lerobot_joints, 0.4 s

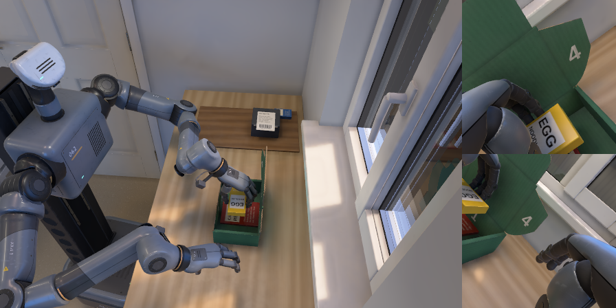R joints 28 70 -24 117 61 -52 20, 621 -236 958, 22 11 -97, 86 44 25, 94, tips 17 -8 123, 29 101 125, 6 102 124, -18 102 121. L joints 59 29 -51 100 30 -93 74, 629 -2 945, 3 -7 -100, -99 -14 -2, 53, tips 18 -12 124, 27 -82 125, 6 -82 125, -16 -82 121. Torso joints 579. Base. Camera 766 -642 1896, -16 65 -74, 97 24 0
{"right_j1.pos": 28.4, "right_j2.pos": 69.7, "right_j3.pos": -24.0, "right_j4.pos": 117.2, "right_j5.pos": 61.5, "right_j6.pos": -51.9, "right_j7.pos": 19.7, "right_grip.pos": 97, "right_thumb_x.pos": 16.7, "right_thumb_y.pos": -8.5, "right_thumb_z.pos": 123.2, "right_index_x.pos": 28.5, "right_index_y.pos": 101.0, "right_index_z.pos": 125.2, "right_middle_x.pos": 5.6, "right_middle_y.pos": 102.1, "right_middle_z.pos": 124.4, "right_ring_x.pos": -17.5, "right_ring_y.pos": 102.0, "right_ring_z.pos": 121.0, "left_j1.pos": 59.0, "left_j2.pos": 29.2, "left_j3.pos": -51.3, "left_j4.pos": 100.4, "left_j5.pos": 30.3, "left_j6.pos": -93.3, "left_j7.pos": 74.4, "left_grip.pos": 55, "left_thumb_x.pos": 18.2, "left_thumb_y.pos": -12.3, "left_thumb_z.pos": 123.8, "left_index_x.pos": 26.7, "left_index_y.pos": -81.8, "left_index_z.pos": 124.8, "left_middle_x.pos": 5.6, "left_middle_y.pos": -82.1, "left_middle_z.pos": 124.5, "left_ring_x.pos": -15.8, "left_ring_y.pos": -82.3, "left_ring_z.pos": 121.0, "t1.pos": 578.8, "forward.pos": 0.0, "left.pos": 0.0, "turn_left.pos": 0.0}

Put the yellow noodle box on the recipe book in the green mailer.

{"right_j1.pos": 28.4, "right_j2.pos": 69.7, "right_j3.pos": -24.0, "right_j4.pos": 117.2, "right_j5.pos": 61.6, "right_j6.pos": -51.8, "right_j7.pos": 19.6, "right_grip.pos": 97, "right_thumb_x.pos": 16.8, "right_thumb_y.pos": -8.6, "right_thumb_z.pos": 123.8, "right_index_x.pos": 28.9, "right_index_y.pos": 101.4, "right_index_z.pos": 125.0, "right_middle_x.pos": 5.6, "right_middle_y.pos": 102.4, "right_middle_z.pos": 124.5, "right_ring_x.pos": -17.9, "right_ring_y.pos": 102.2, "right_ring_z.pos": 120.9, "left_j1.pos": 58.9, "left_j2.pos": 28.5, "left_j3.pos": -51.9, "left_j4.pos": 99.0, "left_j5.pos": 29.6, "left_j6.pos": -91.9, "left_j7.pos": 74.5, "left_grip.pos": 40, "left_thumb_x.pos": 18.9, "left_thumb_y.pos": -22.1, "left_thumb_z.pos": 123.2, "left_index_x.pos": 26.8, "left_index_y.pos": -76.4, "left_index_z.pos": 124.2, "left_middle_x.pos": 5.6, "left_middle_y.pos": -79.1, "left_middle_z.pos": 124.3, "left_ring_x.pos": -15.9, "left_ring_y.pos": -81.8, "left_ring_z.pos": 121.0, "t1.pos": 579.0, "forward.pos": 0.0, "left.pos": 0.0, "turn_left.pos": 0.0}
